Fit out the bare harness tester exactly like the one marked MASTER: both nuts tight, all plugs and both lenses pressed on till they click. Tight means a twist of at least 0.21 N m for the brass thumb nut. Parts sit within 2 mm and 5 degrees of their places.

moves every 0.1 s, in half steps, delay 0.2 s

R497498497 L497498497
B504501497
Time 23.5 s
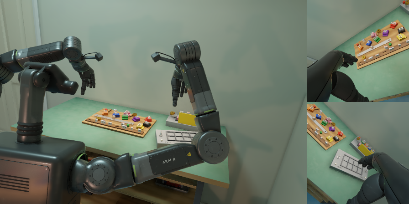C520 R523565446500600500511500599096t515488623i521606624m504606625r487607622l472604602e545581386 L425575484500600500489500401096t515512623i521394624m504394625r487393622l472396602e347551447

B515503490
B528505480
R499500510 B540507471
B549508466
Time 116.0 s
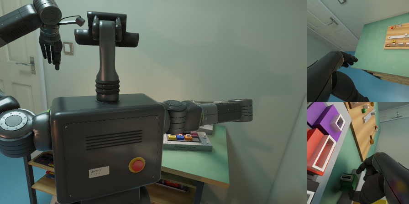C520 R541638542513581558402500522025t515519624i515575625m506543574r490540566l478539559e592572447 L403543456500600500540500408096t515512623i521394624m504394625r487393622l472396602e352535404

R498496499
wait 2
R496506499
R496514499
R496520499
R496518499
R497516497
R499510497t500503500i500498500
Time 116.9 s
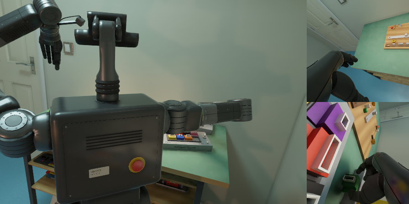C520 R541641542513581558402500522025t515519624i515575625m506543574r490540566l478539559e591572448 L403543456500600500540500408096t515512623i521394624m504394625r487393622l472396602e352535404

Rt500509500i500492500
Rt500512500i500489500
Rt500505500i500494500
Rt500504499i500496499m500500499l501500499
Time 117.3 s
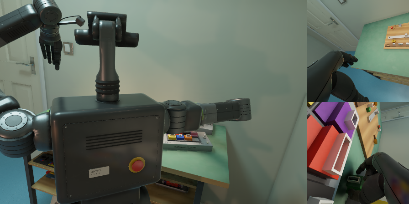C520 R540643542513581558402500522022t515521624i516573625m506543574r490540566l478539559e591572448 L403543456500600500540500408096t515512623i521394624m504394625r487393622l472396602e352535404

Rt501510497i501491497m500500497r500500497l501500497
Rt502515496i502487496
Rm500500497r500500497
Rt502516496i501487497m500500497r500500497l501501498
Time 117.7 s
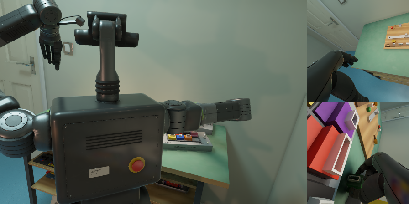C520 R540644542513581558402500522017t515524625i515569625m506544573r490540565l479539559e591572448 L403543456500600500540500408096t515512623i521394624m504394625r487393622l472396602e352535404

Rm500500497l501501498
Rm500500497r500500497l500501498
Rm500500497r500501497l500500498
R498494499
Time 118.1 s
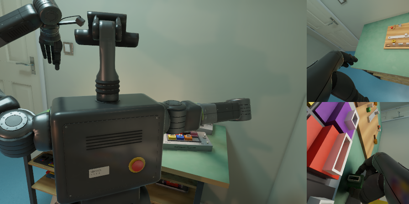C520 R540644542513581558402500522017t514524624i515568625m506544569r490540561l479540555e591572448 L403543456500600500540500408096t515512623i521394624m504394625r487393622l472396602e352535404

R498488499m500500497r500501497l500501498
R498482499
R499478497
R497472497m500501498r500501498l500501498
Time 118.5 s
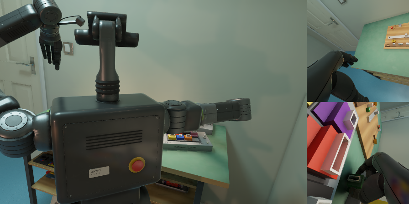C520 R540643542513581558402500522017t514524625i515568625m506544566r490541558l479540553e591572448 L403543456500600500540500408096t515512623i521394624m504394625r487393622l472396602e352535404

R497466497
R498468499
hold
hold
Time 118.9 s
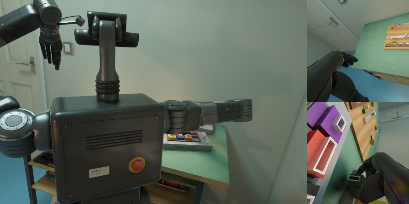C520 R540638542513581558402500522017t514524625i515568625m506544564r490542556l478542551e591572447 L403543456500600500540500408096t515512623i521394624m504394625r487393622l472396602e352535404

hold
R494476500489506500500
R486458504475514504500
R471452511459524509500
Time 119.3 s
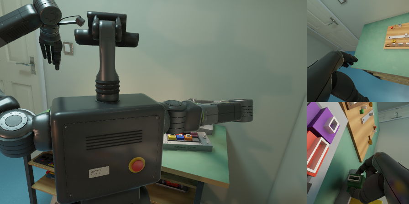C520 R540636542513581558402500522017t514524625i515568625m506545563r490542556l478542551e592572446 L403543456500600500540500408096t515512623i521394624m504394625r487393622l472396602e352535404

R454466516446530515500
R437474522440532519500
R430484524441534524500
R426492523442534526500
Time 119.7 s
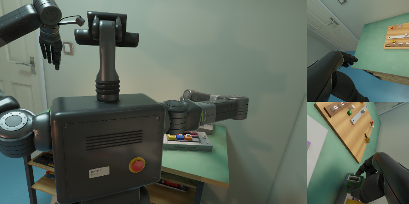C520 R535629543514593534406501535014t515527624i515567625m506545563r490542556l478542551e587571454 L403543456500600500540500408096t515512623i521394624m504394625r487393622l472396602e352535404

R424498522443534529500
R424502522446534534500
R427508521449534535500e431510558
R429512520452534540500
